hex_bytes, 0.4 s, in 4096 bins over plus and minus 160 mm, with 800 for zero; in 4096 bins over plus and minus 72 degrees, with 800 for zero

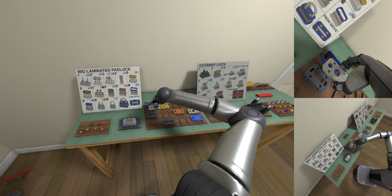R 57 463 463, 0 100 0, -11 0 99, 35, tips 13 17 104, 20 64 105, 5 64 105, -8 35 48. Base. Head -32 40. Camera 542, 0 64 77, 100 0 0

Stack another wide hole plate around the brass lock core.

C3169C7A8800800800C1C800800800800800800800800800800800800800800800800800
